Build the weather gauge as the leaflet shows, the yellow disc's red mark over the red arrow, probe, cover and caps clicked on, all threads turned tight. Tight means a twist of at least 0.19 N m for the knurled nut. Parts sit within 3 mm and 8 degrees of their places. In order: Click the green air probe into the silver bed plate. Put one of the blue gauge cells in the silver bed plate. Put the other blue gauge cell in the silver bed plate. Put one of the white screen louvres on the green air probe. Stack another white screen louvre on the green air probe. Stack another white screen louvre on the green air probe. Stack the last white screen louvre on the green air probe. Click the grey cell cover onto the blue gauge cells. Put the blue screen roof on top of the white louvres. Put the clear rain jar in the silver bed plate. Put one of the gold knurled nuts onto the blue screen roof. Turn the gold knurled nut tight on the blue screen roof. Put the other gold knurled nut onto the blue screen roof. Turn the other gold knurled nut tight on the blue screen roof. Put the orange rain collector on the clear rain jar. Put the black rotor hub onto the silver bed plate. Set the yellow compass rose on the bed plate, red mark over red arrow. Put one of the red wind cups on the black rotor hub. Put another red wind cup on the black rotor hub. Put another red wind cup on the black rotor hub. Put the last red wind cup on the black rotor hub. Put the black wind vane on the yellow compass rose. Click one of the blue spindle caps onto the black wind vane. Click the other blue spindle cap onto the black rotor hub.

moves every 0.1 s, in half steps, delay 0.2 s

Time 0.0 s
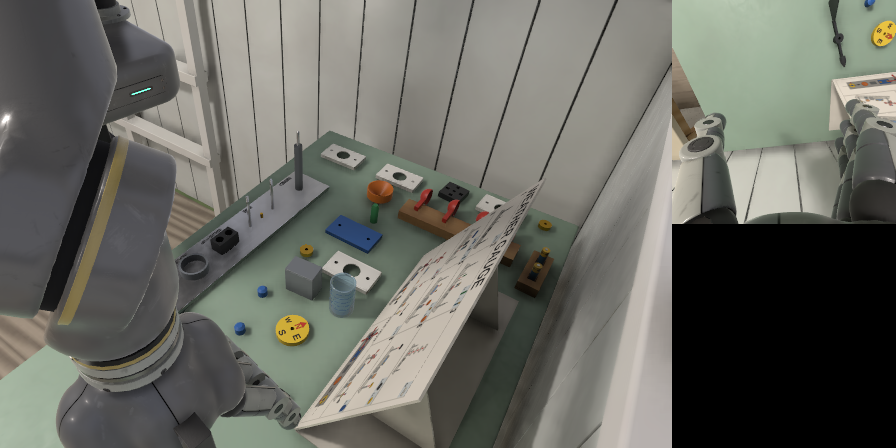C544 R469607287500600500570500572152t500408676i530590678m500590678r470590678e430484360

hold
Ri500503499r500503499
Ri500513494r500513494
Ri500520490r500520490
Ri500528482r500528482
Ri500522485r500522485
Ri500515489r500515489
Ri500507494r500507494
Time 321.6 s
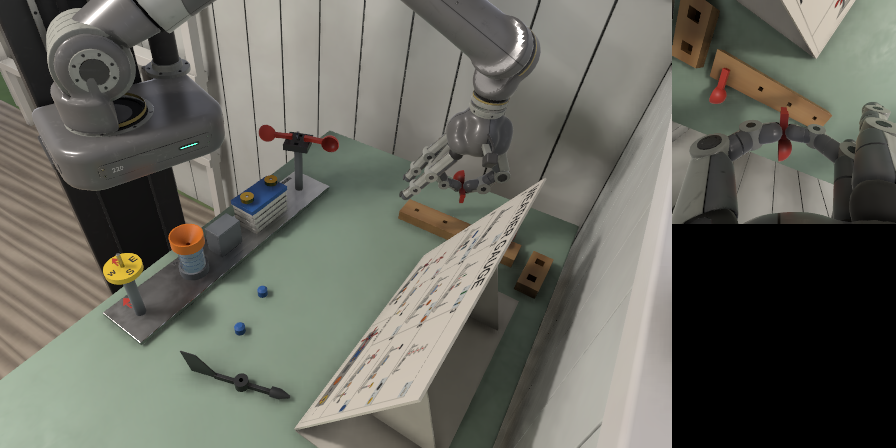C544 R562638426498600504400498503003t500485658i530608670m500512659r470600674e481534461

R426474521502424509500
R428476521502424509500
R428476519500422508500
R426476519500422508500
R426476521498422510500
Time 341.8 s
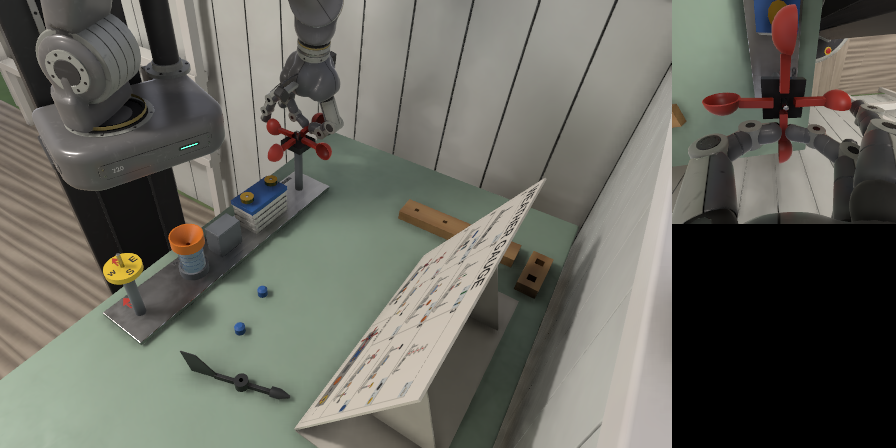C544 R488631462495599515421487560003t500485657i530594676m500512659r470599675e429488430

R500506502492500498500
hold
hold
Rt500506497m500491496
R500498502t500502499m500497499
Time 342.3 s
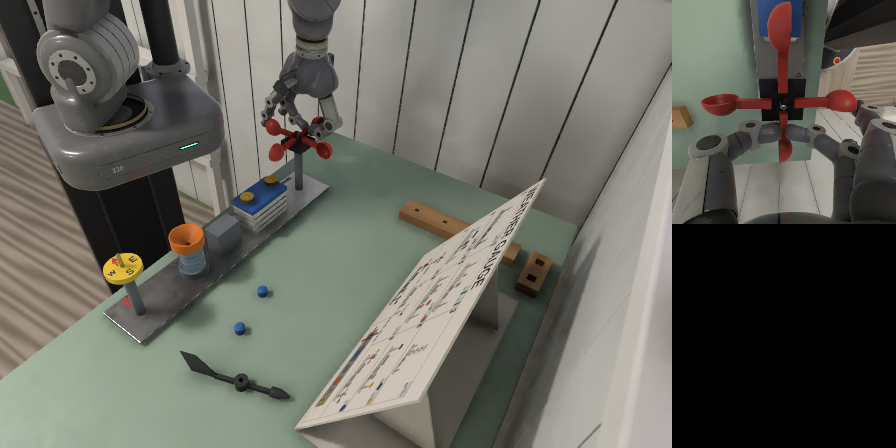C544 R488632463496600505421494561003t500485657i530594676m500512659r470599675e431489433

Rt500499500m500501500
Rt500498500m500502500
R500498500t500496500m500503499
R500490500t500500499m500499499
R498464500t500496500i500506498m500504500r500505497
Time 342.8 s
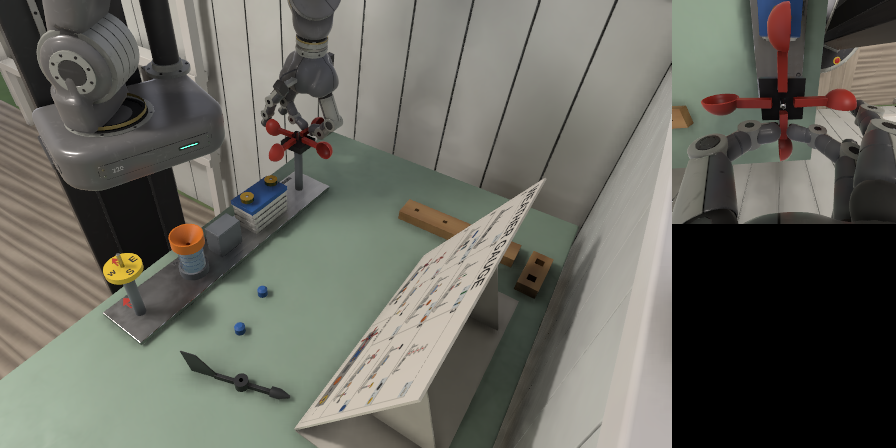C544 R488632463496600505421494561007t500483657i530594676m500514660r470599675e431489433

R498438500t500489500i500518491m500512500r500514491
R498436500i500520489m500512501r500519487
R500448500t500491501i500518488r500518487
R502472498i500514489r500512490
Ri500510492r500507494
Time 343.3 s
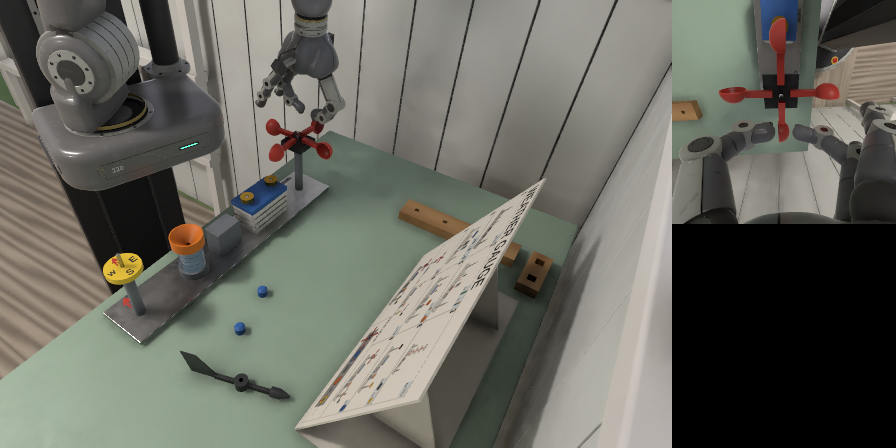C544 R487621463497600505421495561025t500475657i530609669m500523659r470611668e421486433

Rm500501500r500504497
Ri500503497r500503498
B499500500
Ri500501499 B490500500
B475500500
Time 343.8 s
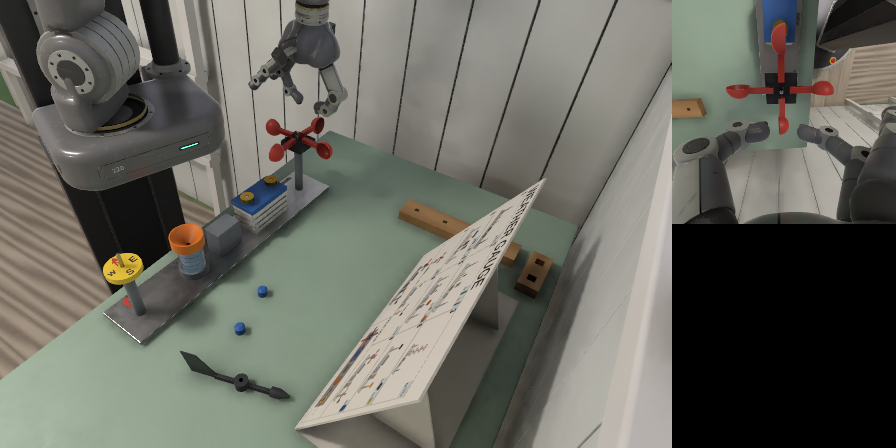C544 R488618463496600505421494561033t500470658i530623658m500527660r470625657e418486433

R497498505 B463500500
B458500500
B463500500
B476500500
hold
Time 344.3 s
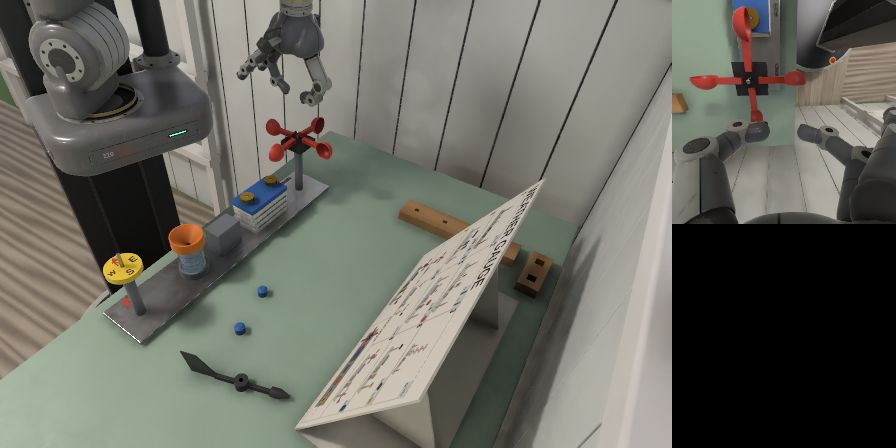C544 R479617475496600505421494561033t500470658i530625657m500527660r470625657e410486445

hold
hold
hold
hold
hold
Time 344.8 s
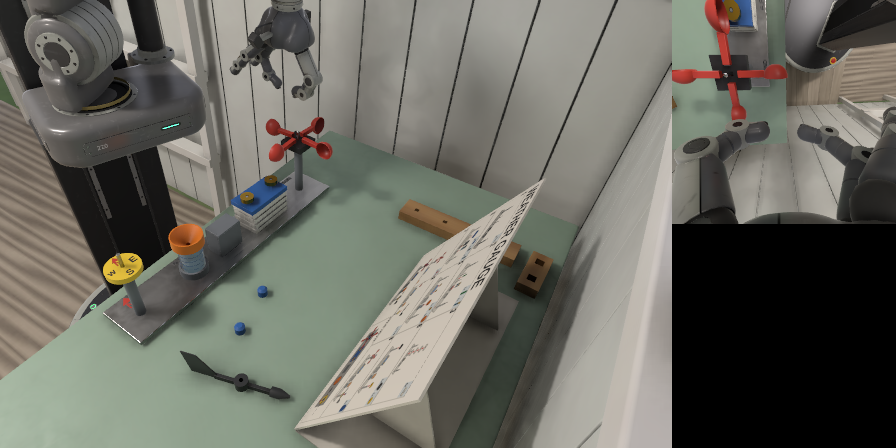C544 R475617479496600505421494561033t500470658i530625657m500527660r470625657e406486450

R504502482500516500500
R508504465500536500500
R510504445500552500500
R513506431498564500500
R512508423498572500500
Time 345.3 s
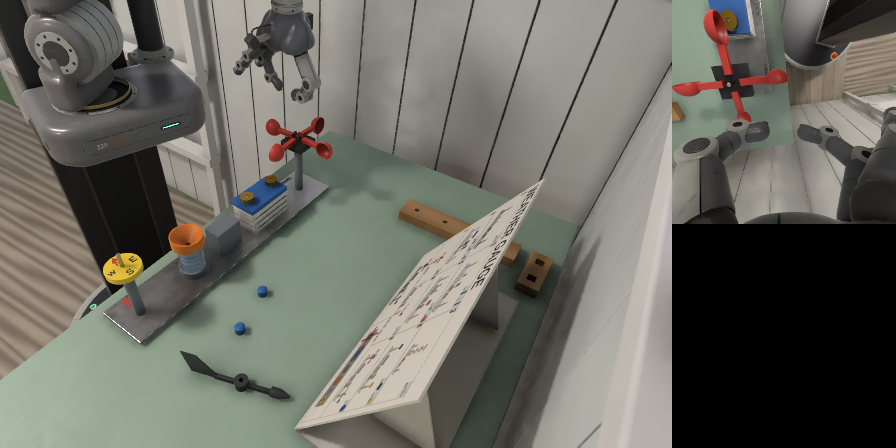C544 R476618476497600505430494571033t500470658i530625657m500527660r470625657e406486449

R511508419498574500500
R511506419498576500500
R509506418498576500500
R508508416498574500500
R508508416498574500500
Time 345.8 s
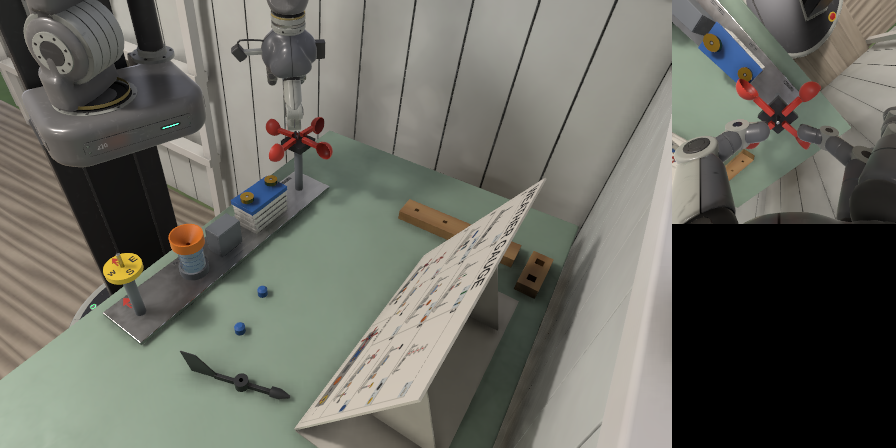C544 R480620454500600505492495600033t500470658i530625657m500527660r470625657e405486446

R506508415498574502500
R504508413498574502500
R504508413498574500500
R502506413498574500500
R498508412498574502500
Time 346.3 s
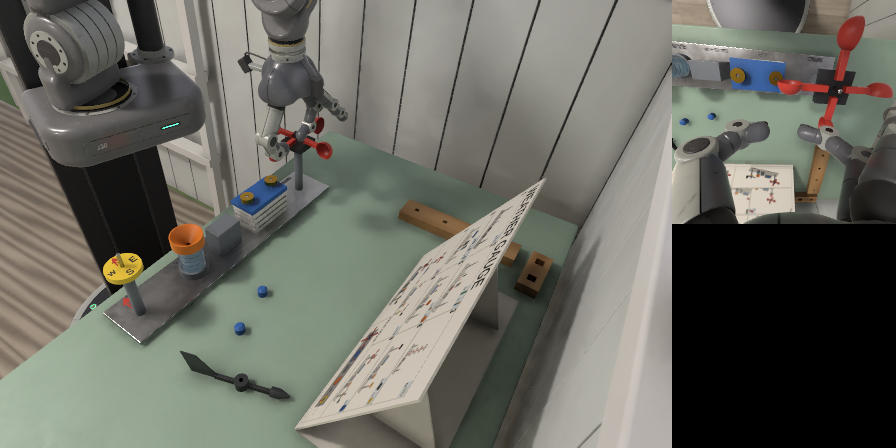C544 R482622430503600503561496579033t500470658i530625657m500527660r470625657e408486442

R498508412498574502500
R496508411498576502500
R494506411500574500500
R491508408500574500500
R491508408498574502500
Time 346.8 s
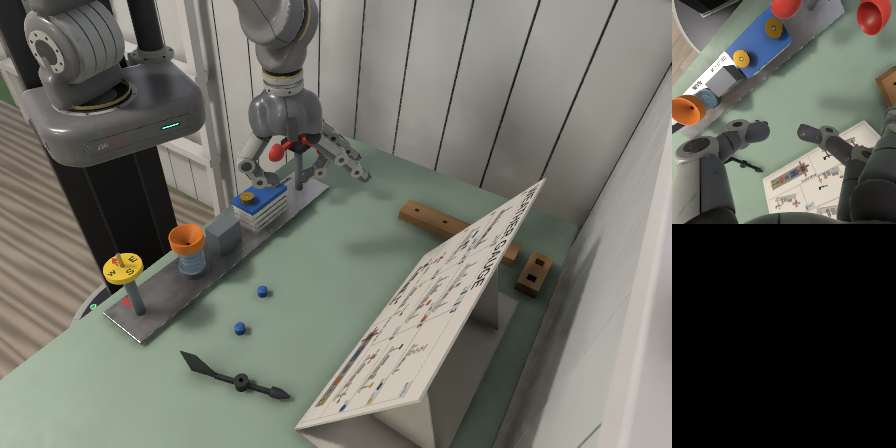C544 R482624405502600500598498517033t500470658i530625657m500527660r470625657e414488436

R489508410498574502500
R486508411500574500500e533516478
R484508411500576500500
R484510411500574500500
R480514410500574500500
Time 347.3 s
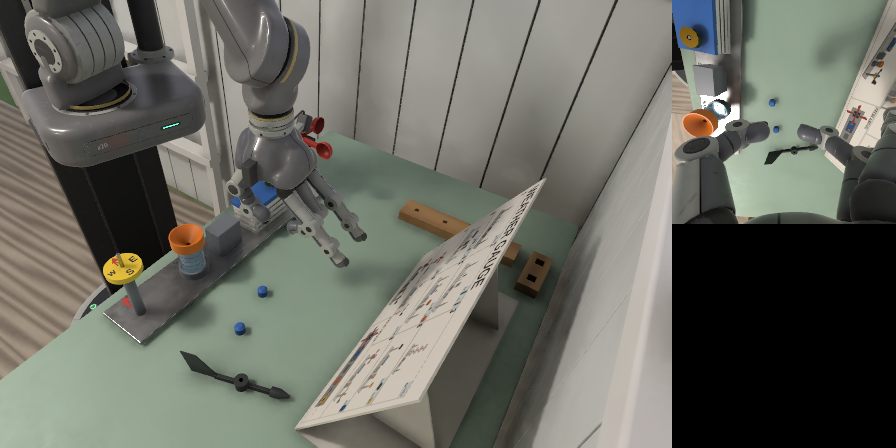C544 R479627380501600500584499446033t500470658i530625657m500527660r470625657e422492429

R478518410500574500500
R476526409500574500500
R476536411498574500500
R473552415498572500500
R474566423500566500500
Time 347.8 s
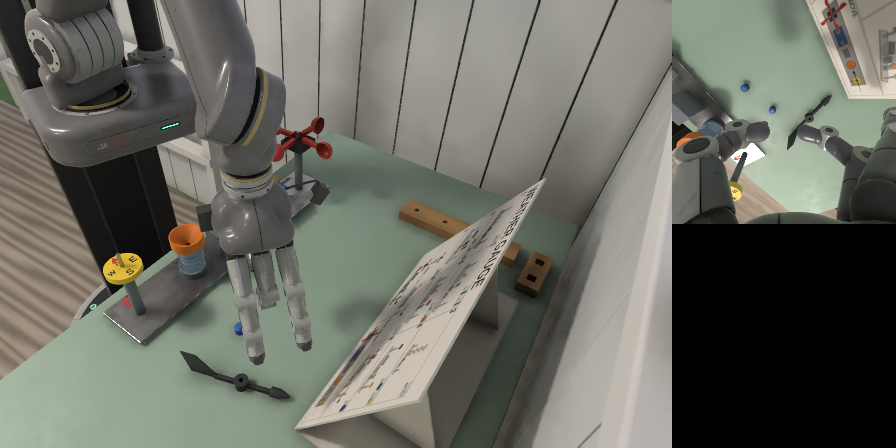C544 R474631355500600500526500404033t500470658i530625657m500527660r470625657e433499419

R482576443498548500500
R489578467498528500500
R494564489498512498500
R498546498
R500524500498500500500
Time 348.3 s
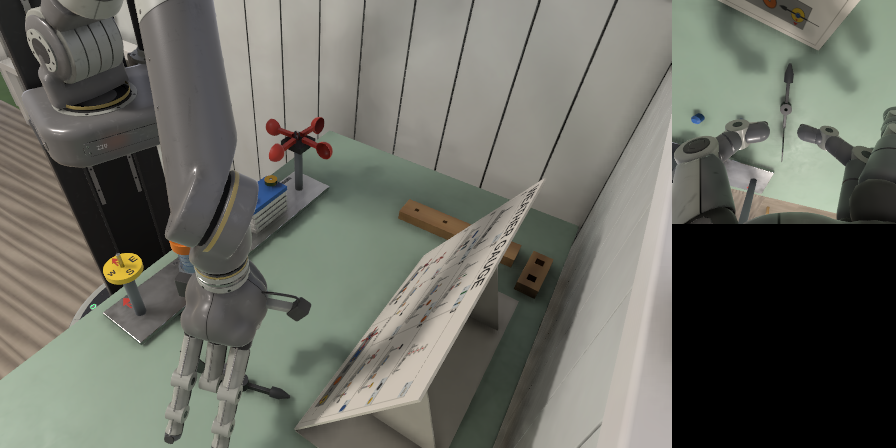C544 R468650336499600501473501404033t500470658i530625657m500527660r470625657e444514404

hold
hold
hold
R500510502
R499522504
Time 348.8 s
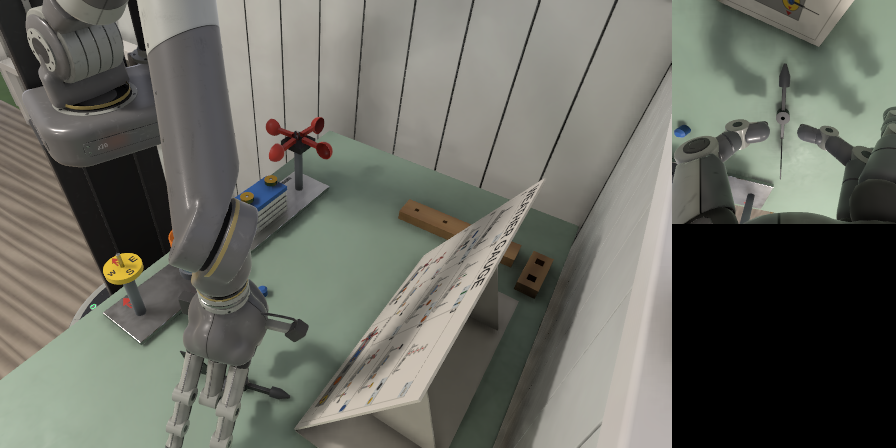C544 R468656336500600500471500404033t500470658i530625657m500527660r470625657e446517402

R500530502
R500532500
R500528500
R500522500498500498500t500505500m500496500
R500516500m500495500
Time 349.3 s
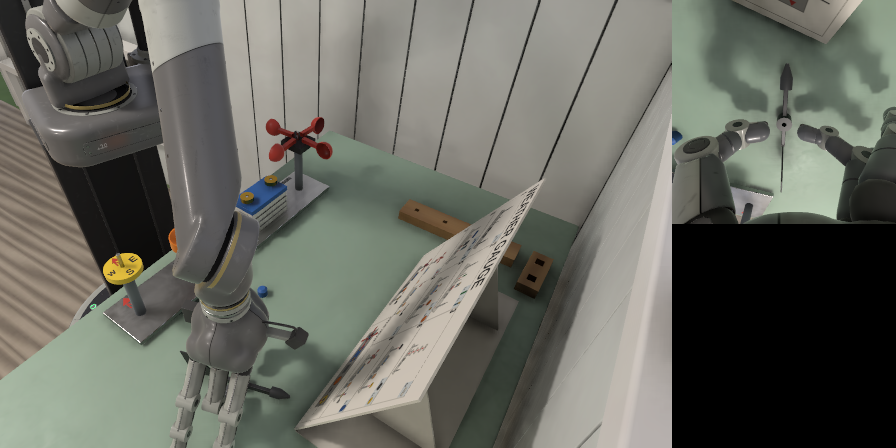C544 R468662336500600500472500404033t500470658i530625657m500527660r470625657e447520400

R500510500t500505500
Rt500504500m500496500
Rt500498500m500499500
Rt500500499i500498502m500497499r500498501
Rt500502499i500501500m500497500r500500499
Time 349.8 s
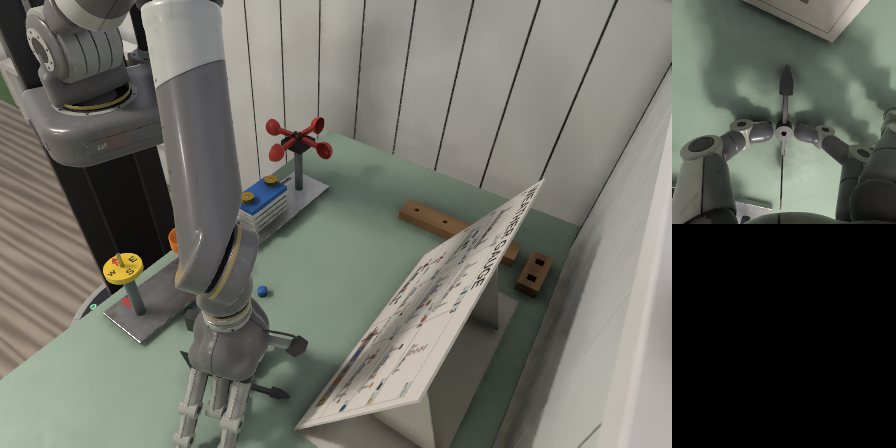C544 R468666336500600500472500404023t500475658i530625657m500522660r470625657e448522398

Rt500505500m500495501r500501499
Rt500505500m500496501
Rt500501499i500499501m500498499
Rt500503498i500498502m500493496r500495505
Rt500506496i500494505m500488493r500493506
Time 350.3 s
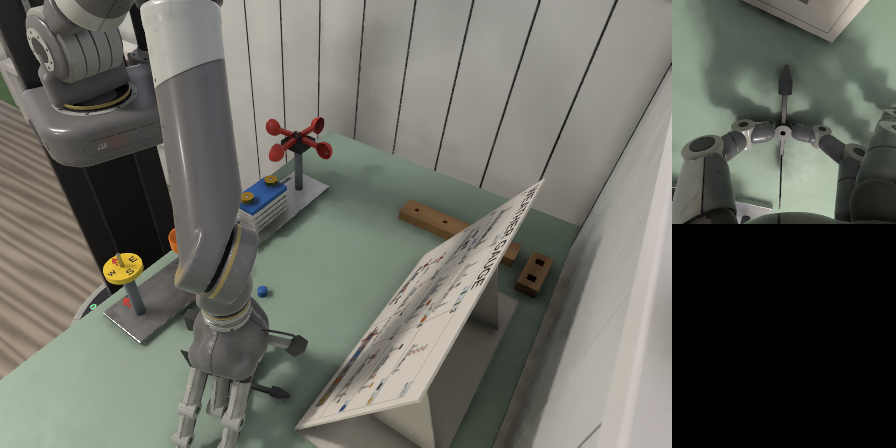C544 R468666336501600500472500404018t500477658i530624658m500519661r470625656e448522398

Rt500507496i500491508m500488493r500493506
Rt500509496i500491507m500487493r500492506
Rt500508497i500492506m500487494r500492506
Ri500493505r500492506
Rr500492505
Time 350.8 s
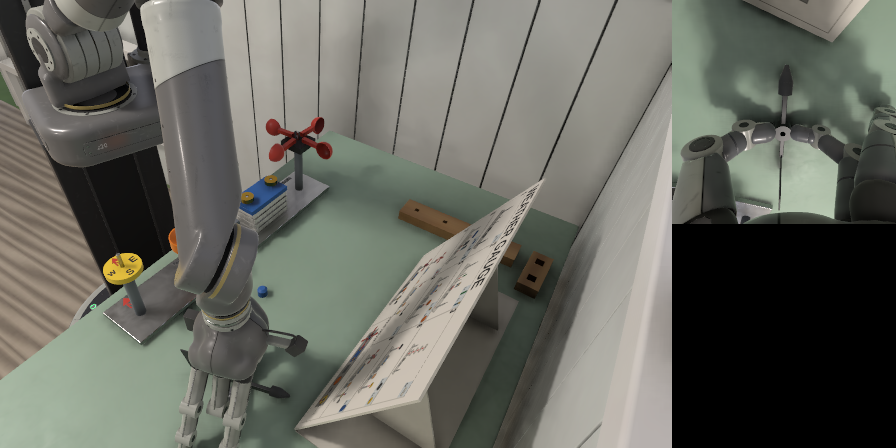C544 R468666336501600500472500404016t500478657i530616664m500517659r470618663e448522398

Ri500496503r500492505
Rr500492505
R499500504r500492505
R499494504
R500488502r500492505
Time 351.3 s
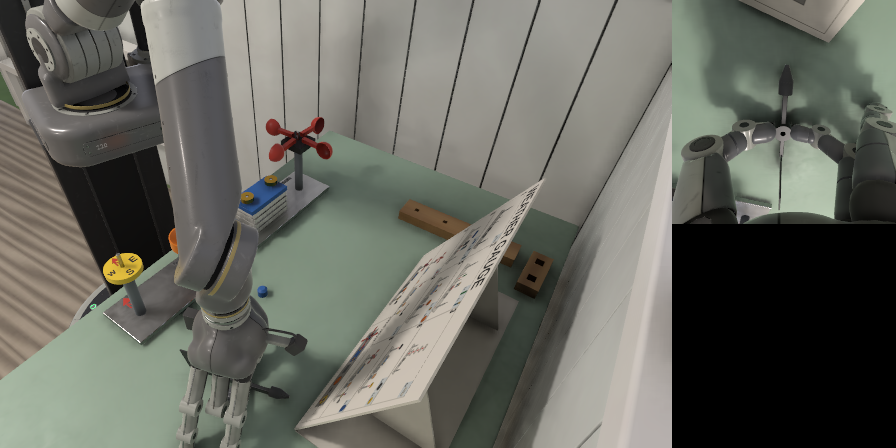C544 R468666336500600498472498404016t500478657i530610669m500517659r470610668e448522398

R500480502502498500500r500492504
R495460505502494500500
R485440511502488500500
R460426526500472500500r500496502
R438422542500454500500
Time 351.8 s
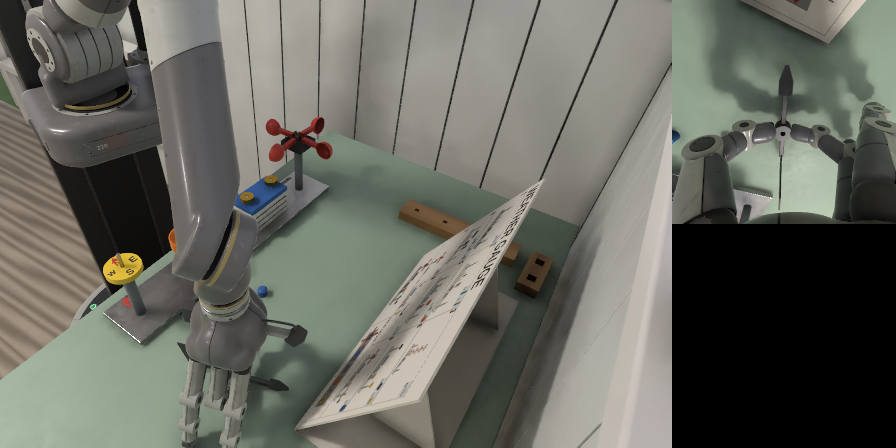C544 R467660337500600499474499403016t500478657i530608670m500517659r470599674e446518401

R424424551500442500500
R418430556500438500500
R416434560502436502500
R414434559502434502500
R414436559502434500500
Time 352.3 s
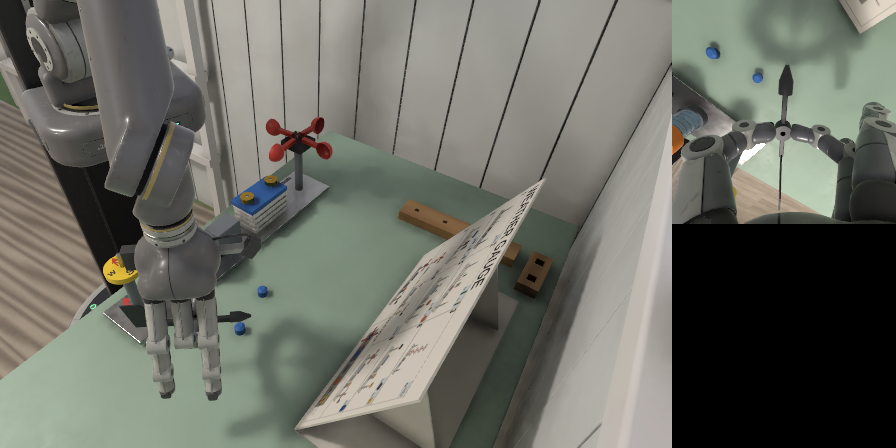C544 R450639348502600498518498402016t500478657i530608670m500517659r470595676e425498413

R416440560502436500500
R421458555502440502500
R432480549502448502500
R457510530502468502500
R481530510502486502500
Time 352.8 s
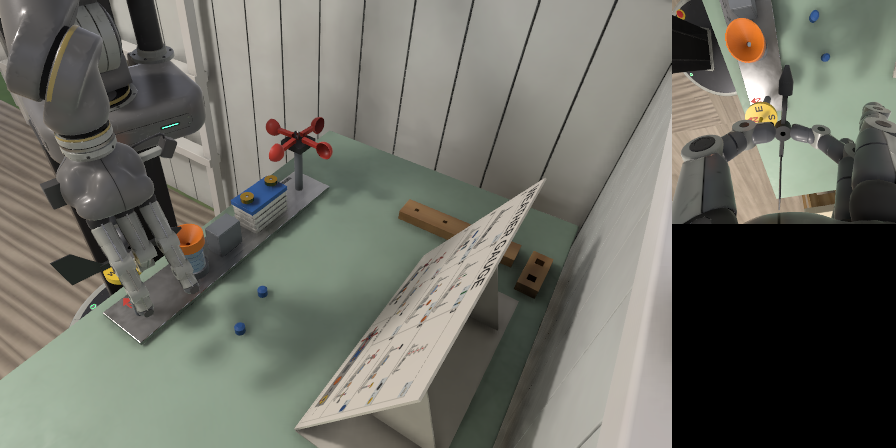C544 R427623364503600498572497430016t500478657i530608670m500517659r470595676e399486432

R496526501
R498510500502500502500
R498500502
hold
hold
